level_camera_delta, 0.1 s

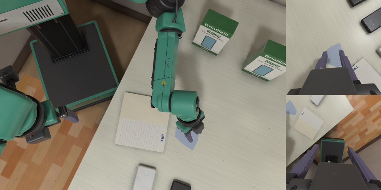R -194 571 55, 0 100 0, -94 0 -35, 80. L 179 863 52, 28 91 -31, -74 0 -68, 32. Camera 958, 1 98 21, 100 -1 0

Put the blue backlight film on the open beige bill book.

R500500500500500500500 L500500500500499499500
